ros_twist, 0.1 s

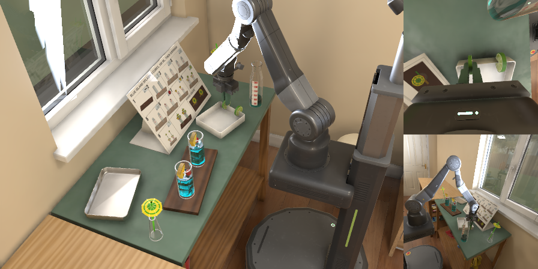R 473 -226 52, 0 0 -100, -93 36 0, 7. Base. Camera -104 1158 1220, 34 -66 -67, -91 -41 -6

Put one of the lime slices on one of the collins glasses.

twist: {linear: {x: 0.003, y: 0.001, z: 0.071}, angular: {x: 0.00, y: 0.00, z: 0.00}}
gripper: {position: 0.005}
cmd_vel: {linear: {x: 0.000, y: 0.000}, angular: {z: 0.00}}
